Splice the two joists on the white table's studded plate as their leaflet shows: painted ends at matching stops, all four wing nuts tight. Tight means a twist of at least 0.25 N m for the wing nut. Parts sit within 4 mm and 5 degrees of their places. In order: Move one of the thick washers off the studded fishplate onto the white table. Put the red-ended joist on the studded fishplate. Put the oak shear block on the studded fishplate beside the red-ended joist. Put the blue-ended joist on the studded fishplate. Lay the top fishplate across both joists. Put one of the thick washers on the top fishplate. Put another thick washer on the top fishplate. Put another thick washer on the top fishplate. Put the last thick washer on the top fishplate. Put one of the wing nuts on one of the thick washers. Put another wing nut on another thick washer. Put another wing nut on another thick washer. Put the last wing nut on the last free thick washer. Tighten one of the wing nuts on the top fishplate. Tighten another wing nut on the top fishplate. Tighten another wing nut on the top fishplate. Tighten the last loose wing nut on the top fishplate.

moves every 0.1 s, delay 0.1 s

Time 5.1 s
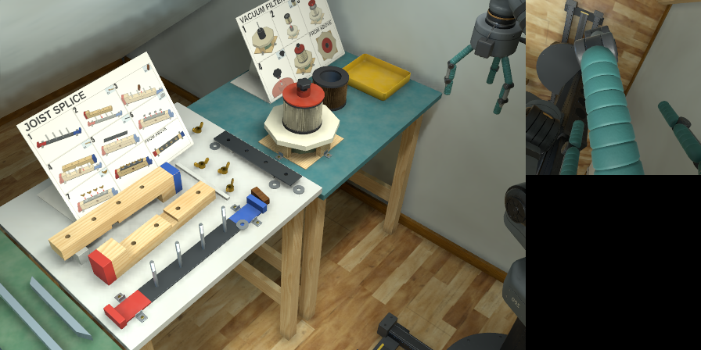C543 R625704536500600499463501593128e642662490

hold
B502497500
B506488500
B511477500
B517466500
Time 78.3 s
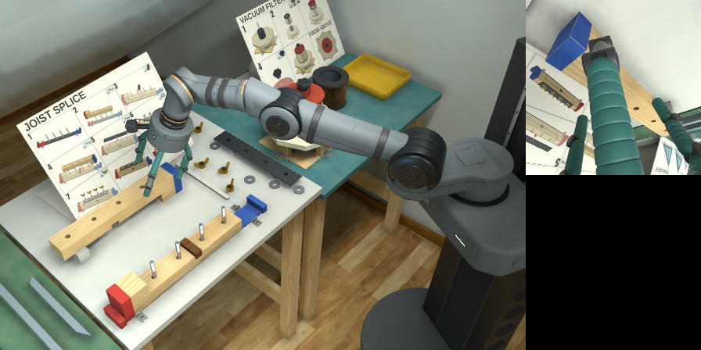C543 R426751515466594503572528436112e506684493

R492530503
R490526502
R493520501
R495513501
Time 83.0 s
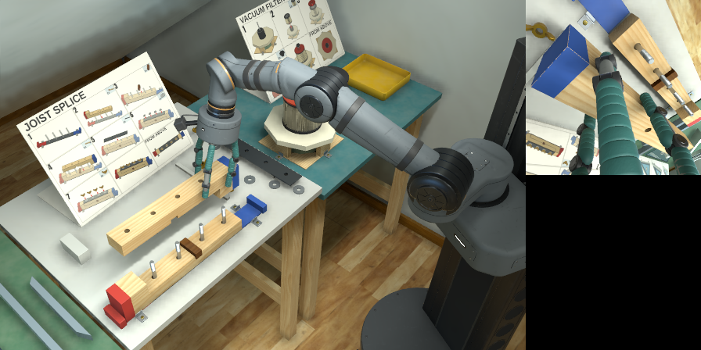C543 R463746504484597481575500433077e525667488

hold
R502498498
R510498491
R519498482501500500500
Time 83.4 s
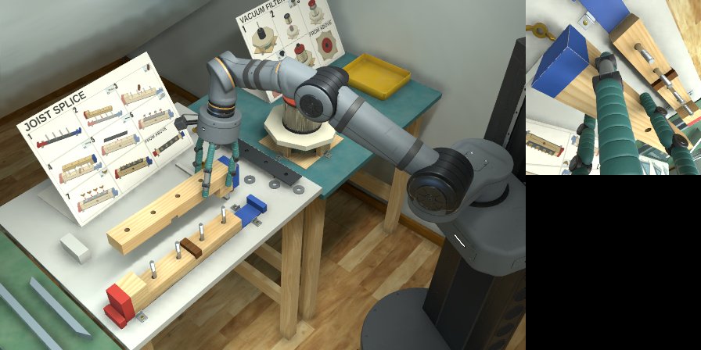C543 R464746504483597481575500433077e527666487

R525498477
R526499477501500499500e523491477
R521501482
R515503487500500499500
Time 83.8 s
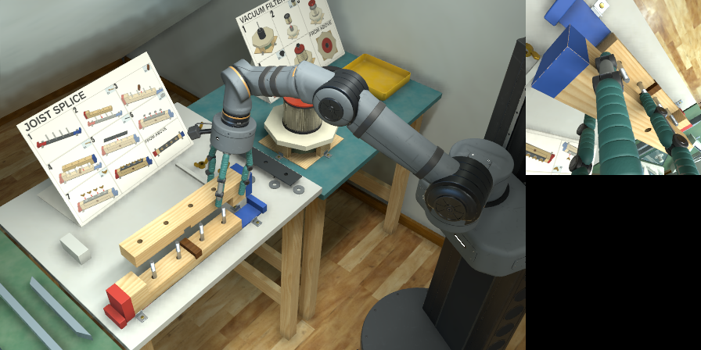C543 R474746495484597484574501433077e537663477

R507505494
R502506498
hold
hold
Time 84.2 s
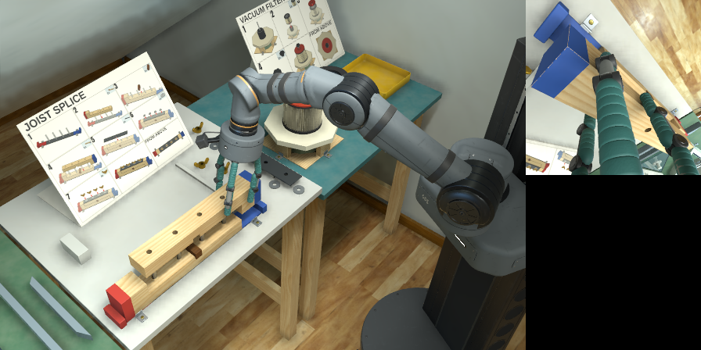C543 R477749492485598484574500433077e538663476

hold
hold
R500505500
R500512500
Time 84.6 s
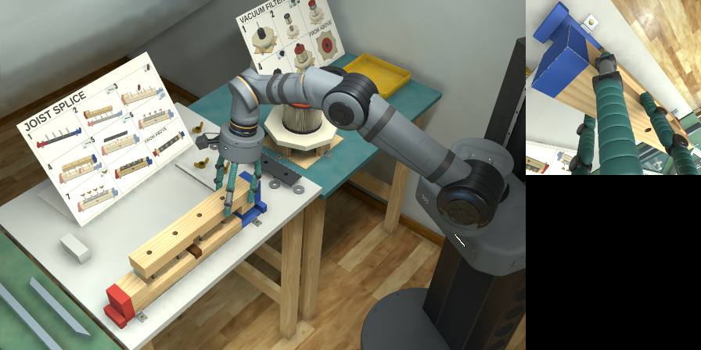C543 R477749492485598484574500433077e538663476

R501512500
R501508500
hold
R500500500
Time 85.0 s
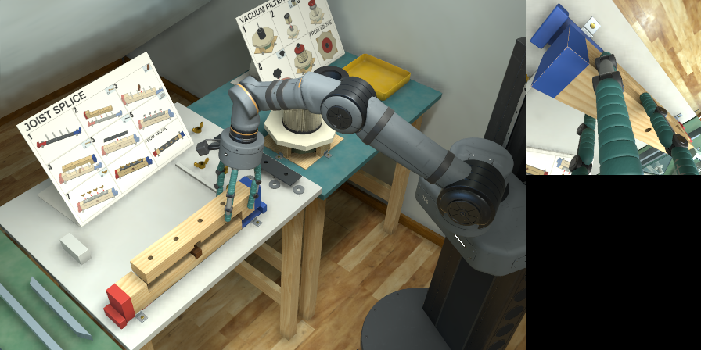C543 R477754492485598484574500433077e538665476

hold
hold
R500508500
R500517500
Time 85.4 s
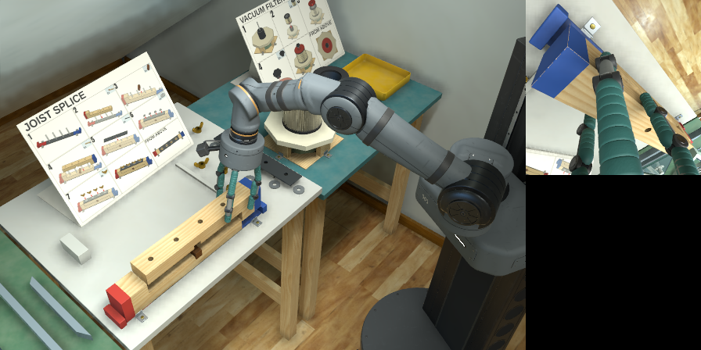C543 R477755492485598484574500433077e537666476

R500517500
R499511500
R500505500
hold
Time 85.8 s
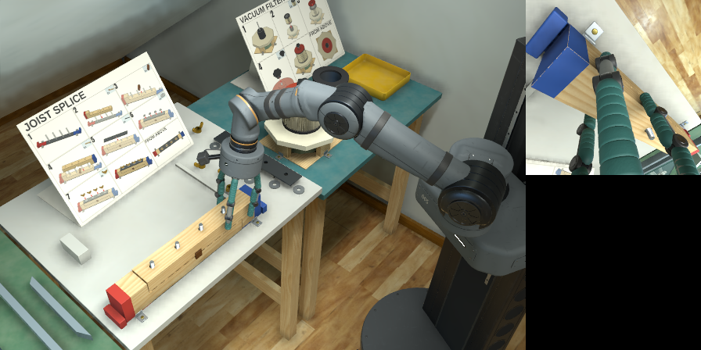C543 R477761492485598484574500433077e536669477

hold
R500501500500500501524
hold
hold
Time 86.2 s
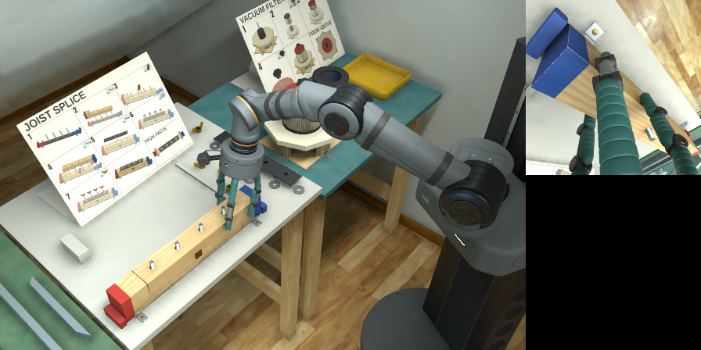C543 R477761492485598485574501433079e537670477

R500501499499500500500
hold
hold
R500497500
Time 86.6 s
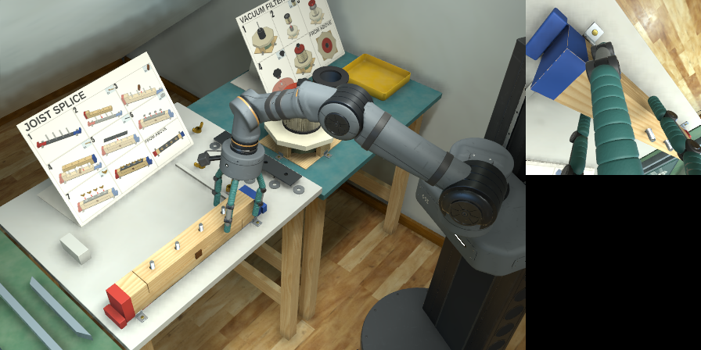C543 R477762492485598484574500433101e537670477

R501487501
R502476503e504489500
R503472505501498500500e504489500
R504477510502494500500
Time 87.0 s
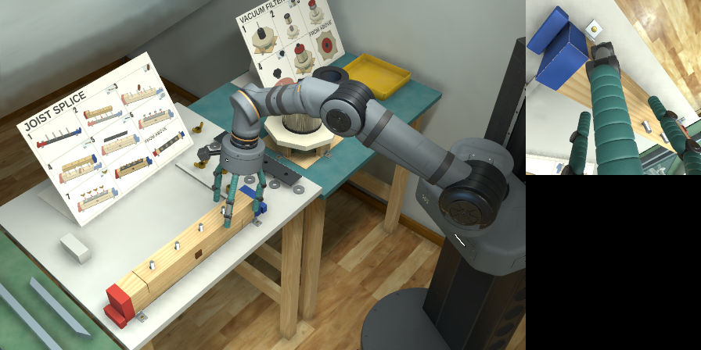C543 R477755493485598484574501433101e538666477

R506488525504484500500
R509498541506473501500
R511504551507467501500
R512507553508466500500
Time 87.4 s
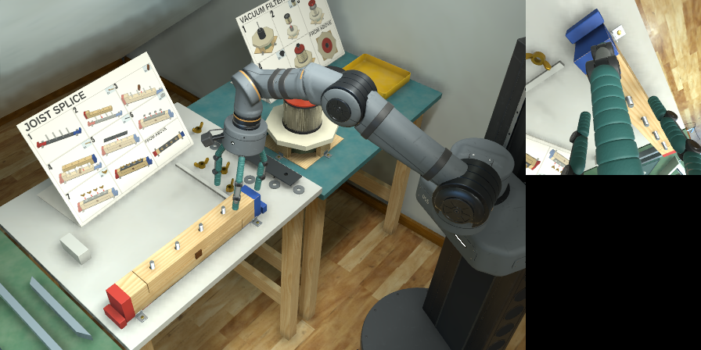C543 R480750506488598487591506459101e537664485

R512510554508465500500
R512512554507464499500
R512513554507464499500
R512515553506465499500
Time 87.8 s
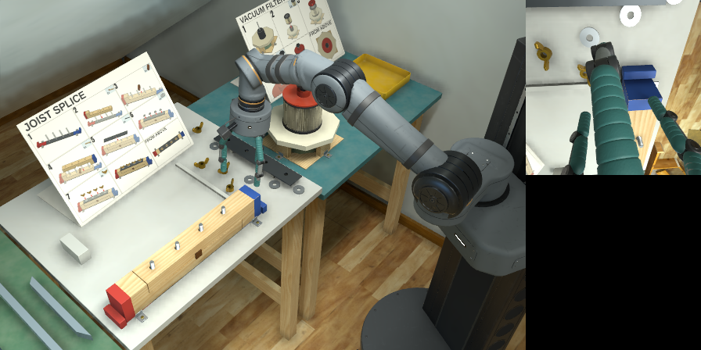C543 R486755530494600492599507513101e533667499

R512516553506465498500
R511516552505465498500
R509513546504469498500e496513530
R509511537503475498500e498512524
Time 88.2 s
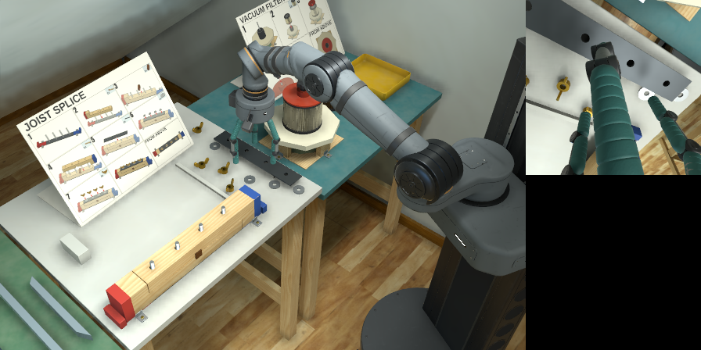C543 R490762553499600498579502562101e530673514

R505506520502486499500
hold
hold
hold
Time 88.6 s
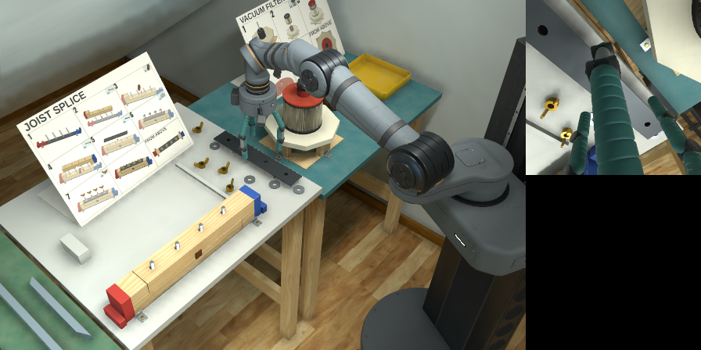C543 R492764560501600500566500575101e529674518

hold
hold
hold
hold
R499501500
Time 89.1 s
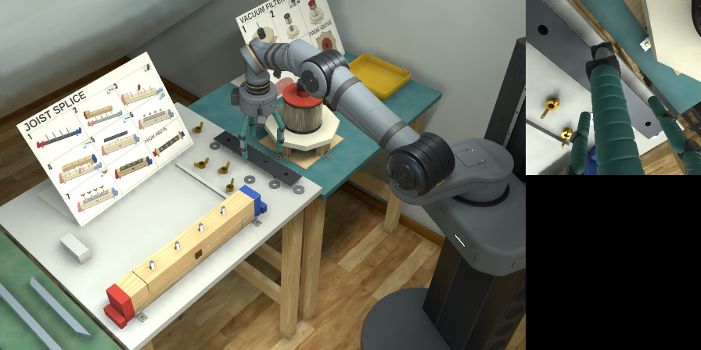C543 R492764560501600500567500575101e530674518

hold
R500500500
hold
R500504500500500501496
R500512500
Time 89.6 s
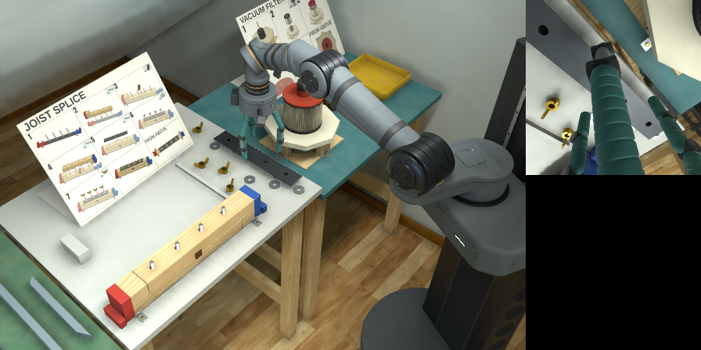C543 R492764560500600500567500575101e530675518

R499515500499500500500
R499512499
R500508500
hold
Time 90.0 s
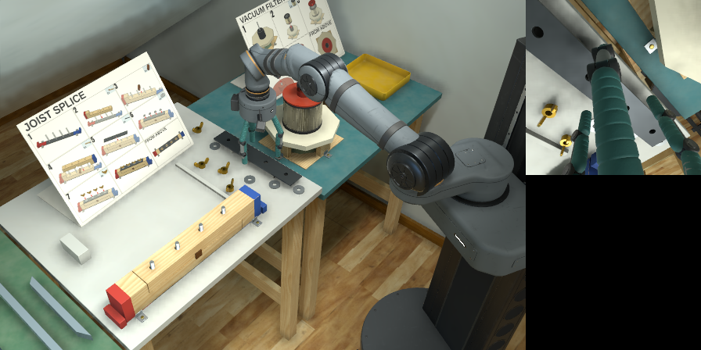C543 R492770560500600499567501574097e529678519

hold
hold
hold
R500500500500500500462
hold
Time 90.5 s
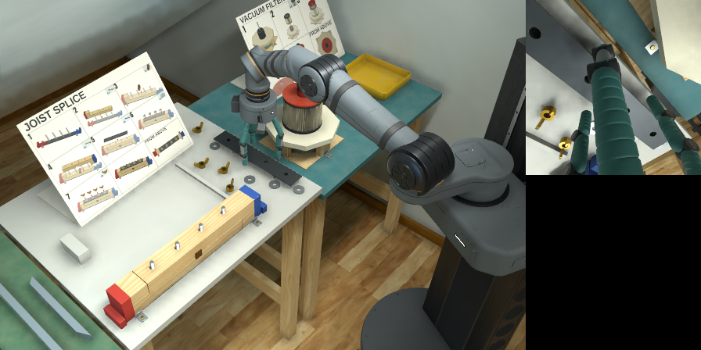C543 R492770560500600499567501574097e529678519

hold
hold
hold
hold
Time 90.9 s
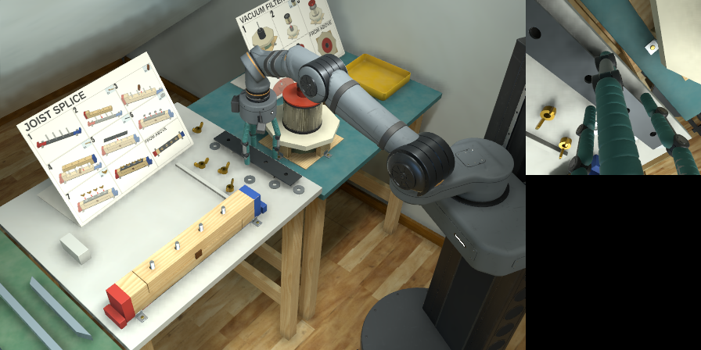C543 R492770560500600499567501574072e529678519

R500500500
hold
R499494497500501500500
R496484493500504500500
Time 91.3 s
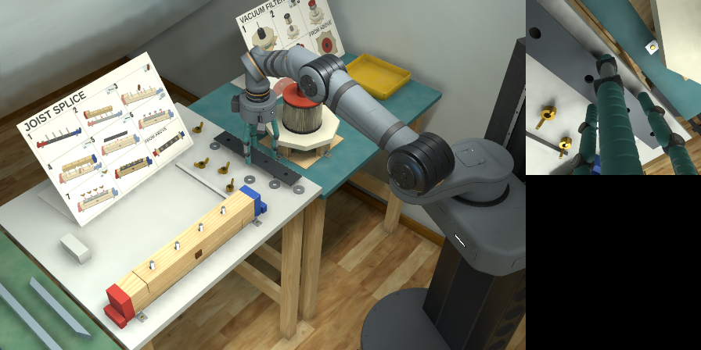C543 R492770560500600499567501574071e529678518

R490473484501509500500
R484467472500514500500
R481467464500518500500
R479470461500519500500
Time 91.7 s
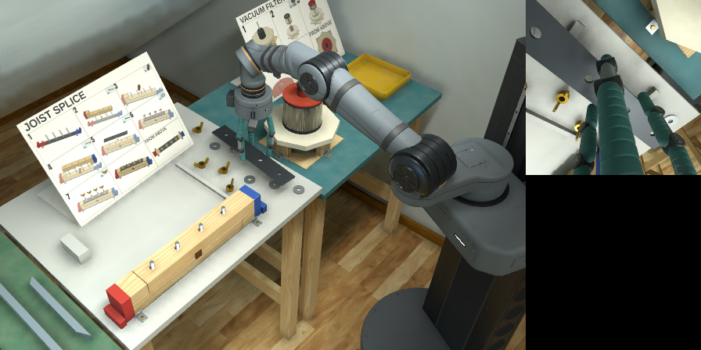C543 R487759551500600499579500562071e527670509

R479474460500519500500
R478478459499520500500e493495473
R477484458499522501500
R476489457500522501500
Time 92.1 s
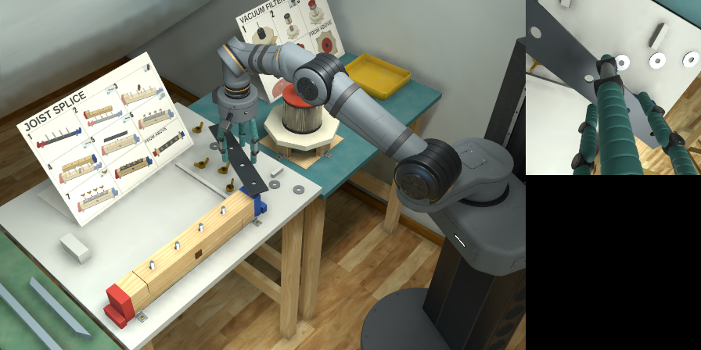C543 R478749533500600499594500534071e524668498

R476493455500523500500
R475496454500523500500
R475498454499523501500
R475497454499523501500
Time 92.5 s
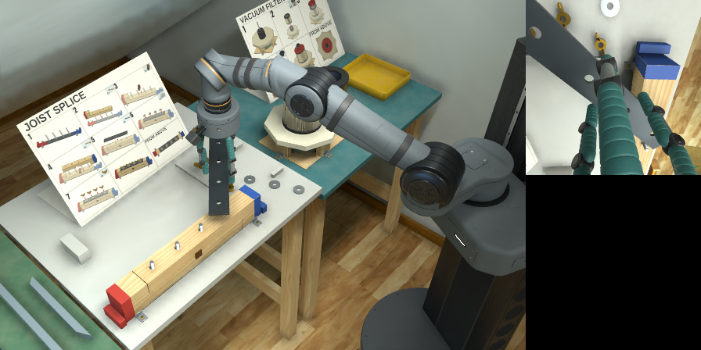C543 R467747513501600500600499498071e518670486

R475497455500523501500
R475498454500524501500
R475498454500524501500
R475498454499524501500
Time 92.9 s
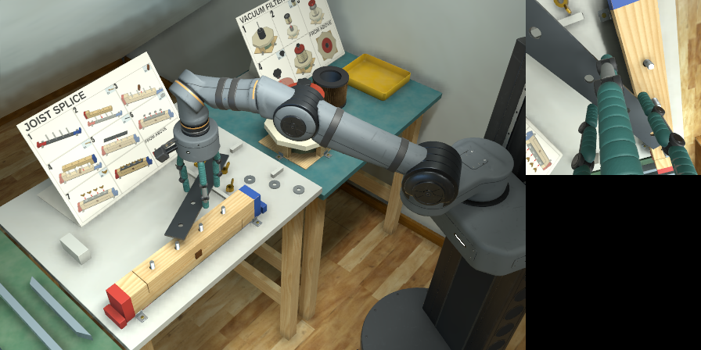C543 R456747493501600501592499461071e511674476

R476498458499522501500
R480498464499518501500
R486498476499512502500
R493497490499505502500
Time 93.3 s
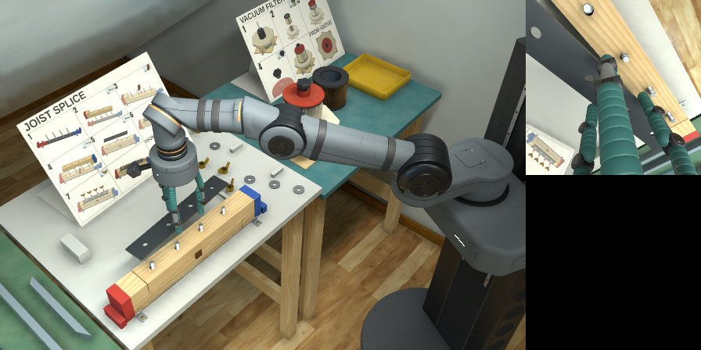C543 R447747476501600501576499435071e504679471

hold
hold
hold
R512499490e510500484
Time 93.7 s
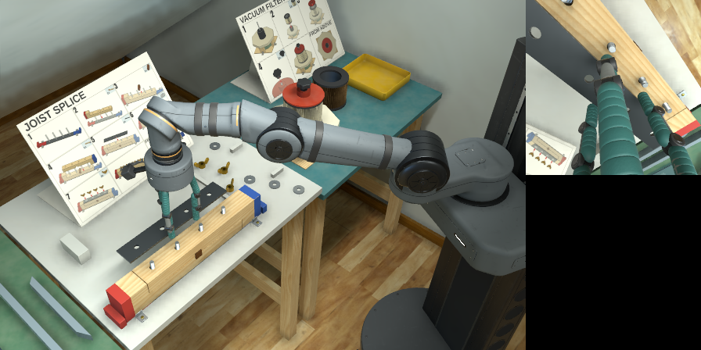C543 R446747475500600500574500433071e504679471

R522500483500500499500e519498475
R524503481e517497477
R517506489
R508508497
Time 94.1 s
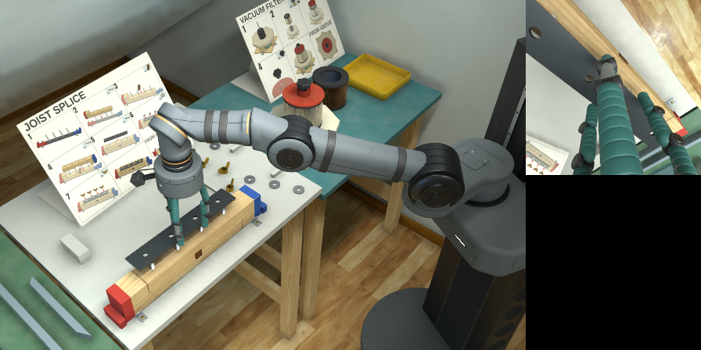C543 R453748468500600499574499433071e512679462

R503506500500500499500
R501502499
hold
hold
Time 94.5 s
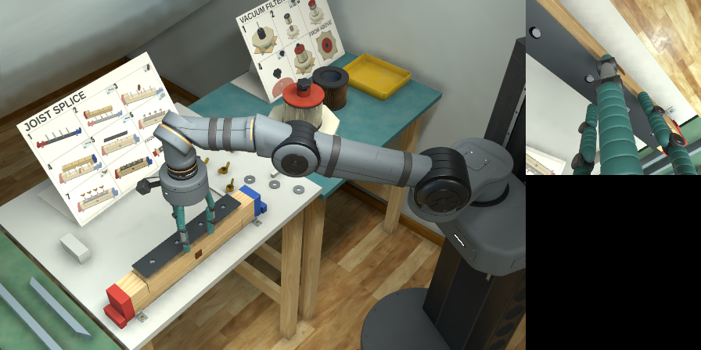C543 R455751468502600500574498433071e512680462

R500498500
R500499501
R500503501
R500506500
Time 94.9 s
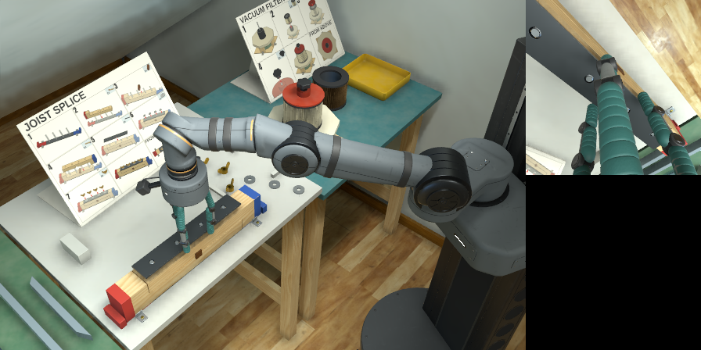C543 R455751468502600500574499433071e512681462

R500507499
R501505500
R501501501
hold
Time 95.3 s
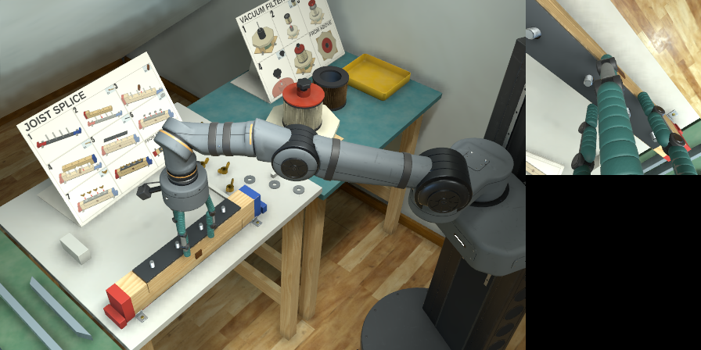C543 R455755468501600500574499433071e512683461

R500499500
hold
R500501500500500500519
hold
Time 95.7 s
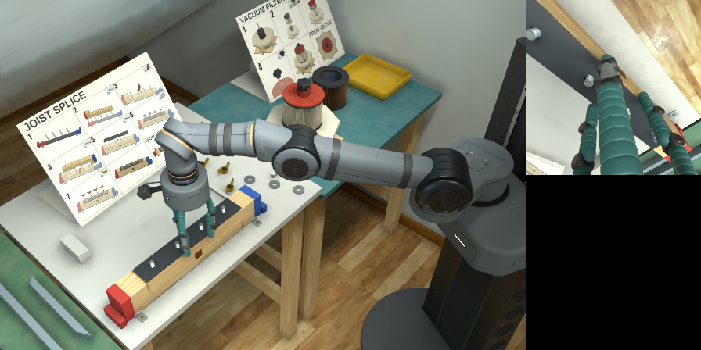C543 R455755468501600500574499433073e512683461

hold
hold
hold
hold
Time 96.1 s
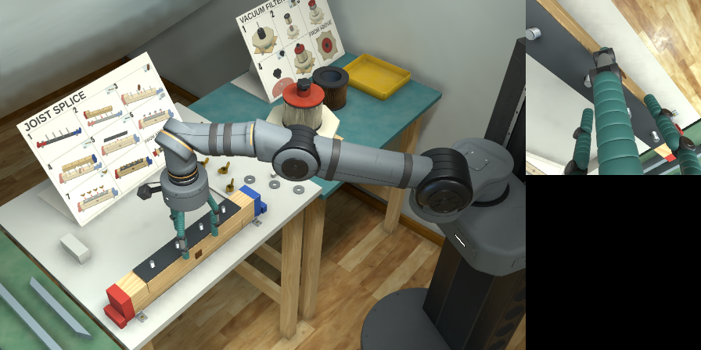C543 R455755468501600500574499433090e512683461

R501498500
R500490500
R500483500
R500487500
hold
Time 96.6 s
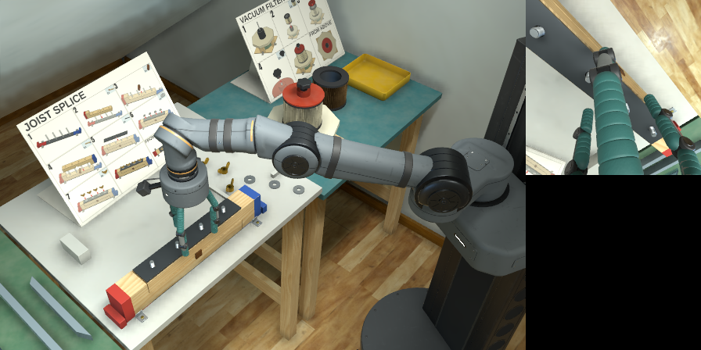C543 R455750468501600500574499433090e512680462

hold
hold
R512494510500500500460
R524490521500500500460
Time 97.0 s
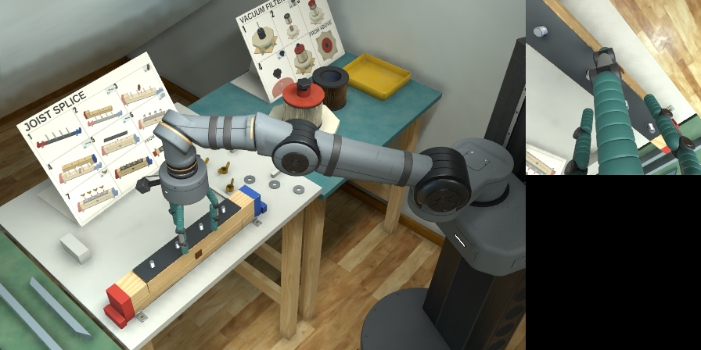C543 R455750468501600500574499433090e514678462

R532491529500500500460
R536496533500500500461
R538500535501500499500
R539501535e528495512
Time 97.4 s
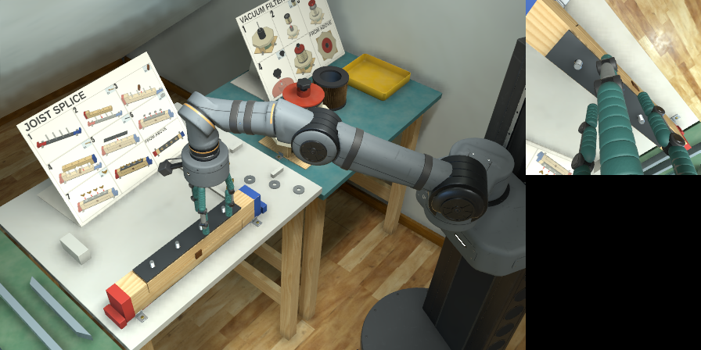C543 R469747481500600499574499433062e527673466

R538503534
R537506534
R537508534
R538509534
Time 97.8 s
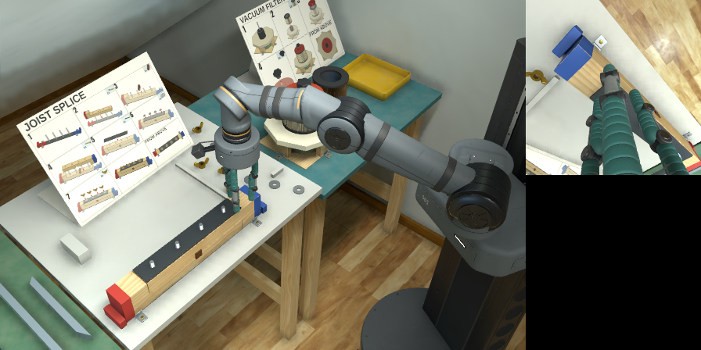C543 R485749496500600500575500433044e540672472

R537511533e526501515
R535513533e524506516
R533517531500500500500e522506517
R533521530e521506517
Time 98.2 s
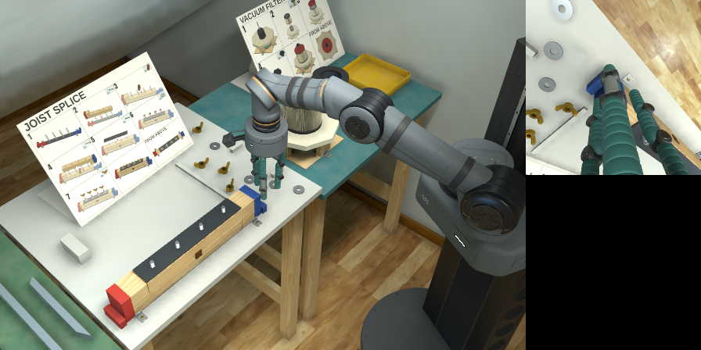C543 R501754511500600500575500433044e551673480

R534522530e522508516
R532521530e519505516
R529519527e513496515
R522515520e507492512
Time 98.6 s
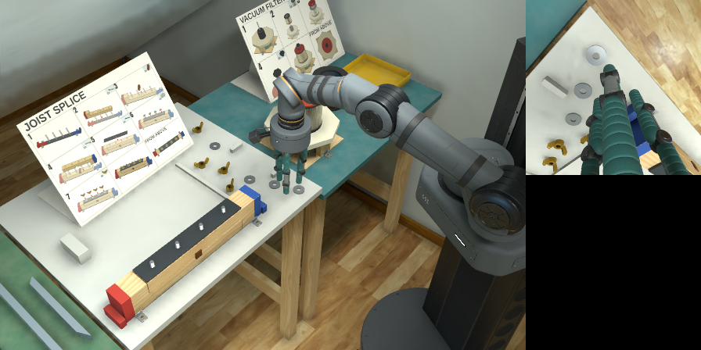C543 R515763524500600499575500433044e558674487

R512508511e504495506
R504502503501500500500
R500500500
hold
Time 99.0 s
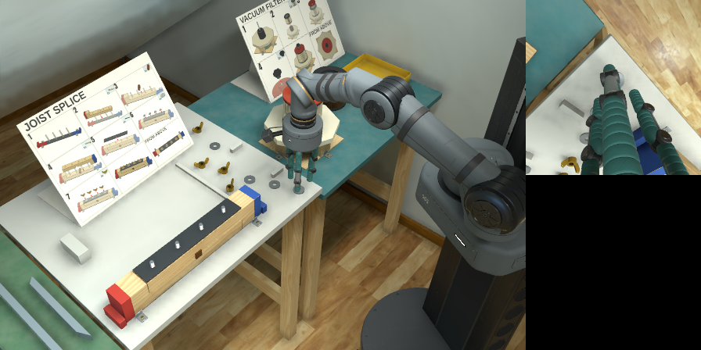C543 R520766528500600500575500433044e560673489

R500502500
R500509499e497501501
R500516498500500499500e493503502
R499516499e492503503
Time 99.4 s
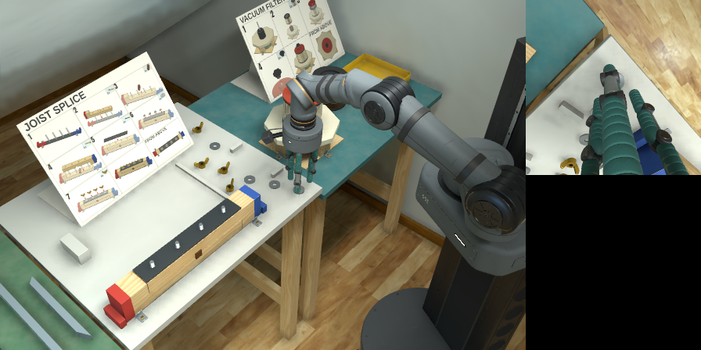C543 R520769528500600500574500433044e558674489

R499512500e495502502
R500506500
hold
R501502500500500500500
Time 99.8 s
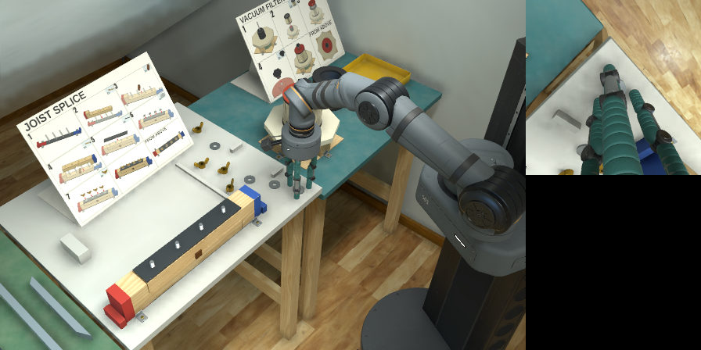C543 R520773528500600500574500433044e557674490

hold
R500502500500500500475
hold
R500501500
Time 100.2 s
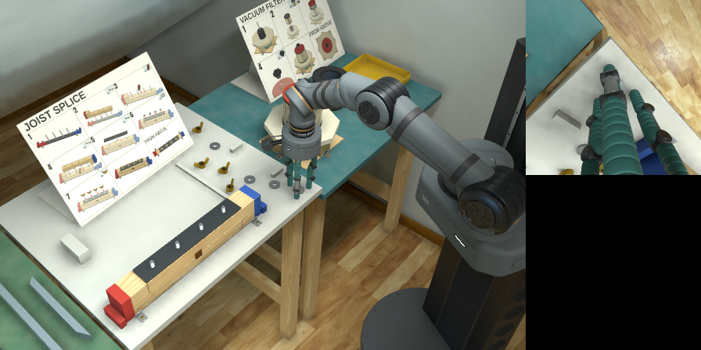C543 R520773528500600499574499433043e557674490

R500501500e500498500
Re500498500
hold
R500499500
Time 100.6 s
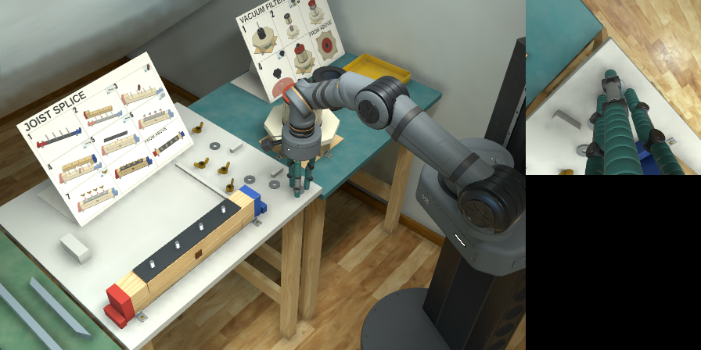C543 R520773528500600500575499433029e557674490

R496490497e498491497
R490480492e495483493
R481474484e491485488
R472473477
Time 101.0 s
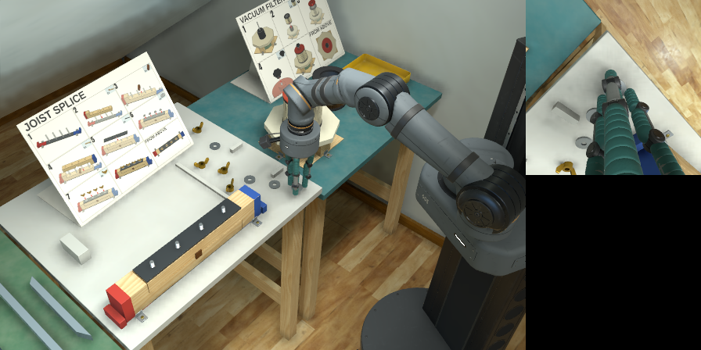C543 R517767525500600500574500433029e555669487

R467472474
R467473473
R467476473
R466478472
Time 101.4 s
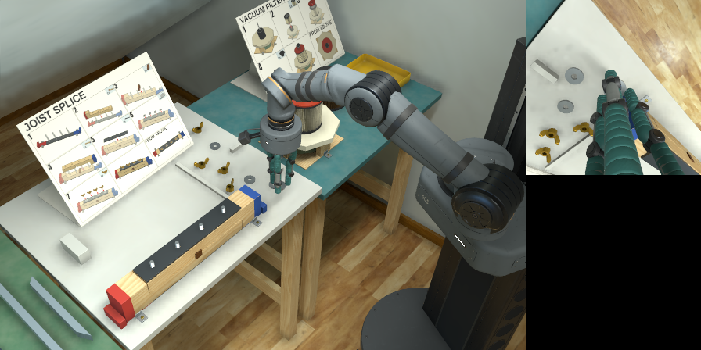C543 R503755514501600500574500433029e547664480

R464481472
R463485470
R462487469
R463487470
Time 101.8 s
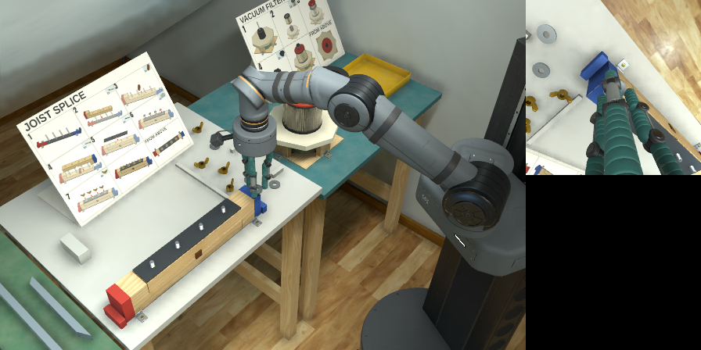C543 R487747501501600500574499433029e536664473

R468489474500500501500
R475491480e484505492
R486495489
R495498496
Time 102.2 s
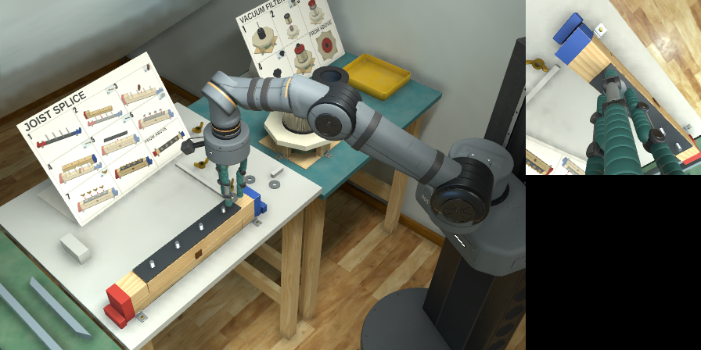C543 R474743491501600501574500433029e529665469

hold
hold
R495508501
R490516501
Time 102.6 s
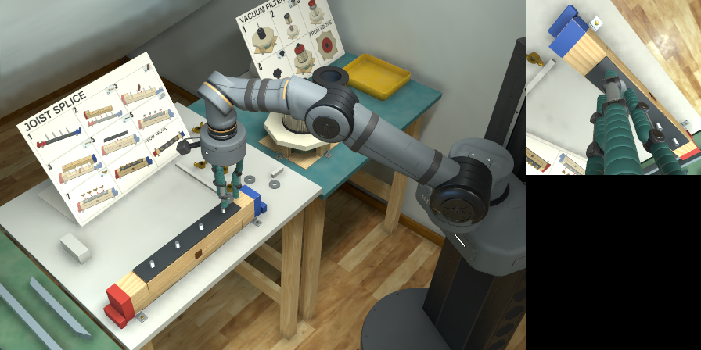C543 R474743490500600500574500433029e528666470

R492516501
R496511501
R500507500
R500506500
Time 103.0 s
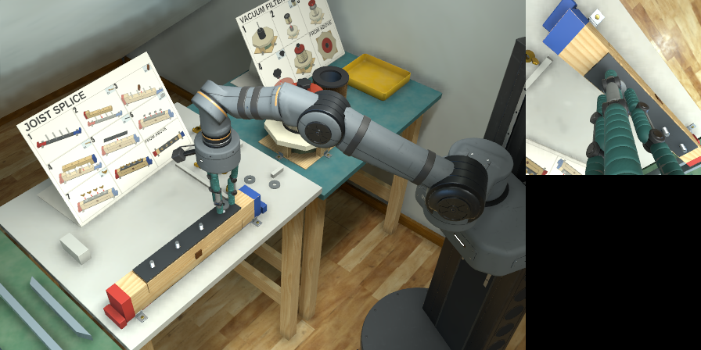C543 R471749491501600500574500433029e526670470

R500504499499500500500
hold
hold
R500503501
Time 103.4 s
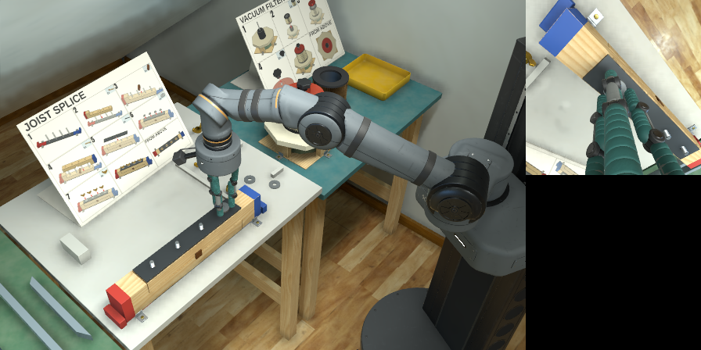C543 R471750490500600499574499433029e526670471

R500506500
R500507500
R500506500
hold
